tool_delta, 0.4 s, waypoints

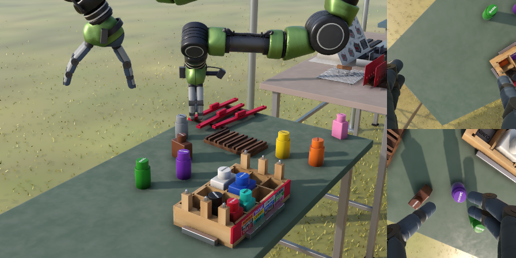R 3 543 1433, 1 100 -1, 0 -1 -100, 44, tips 0 -31 146, 12 31 147, -12 30 147. L -221 365 1170, -16 99 5, 97 15 19, 126, tips 0 75 145, 12 -74 147, -12 -74 147. Base. Camera 1529, 0 39 92, 100 1 0

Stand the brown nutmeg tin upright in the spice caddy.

R452394495501499507501t500499500i500501500m500500500 L500500502 B500500500
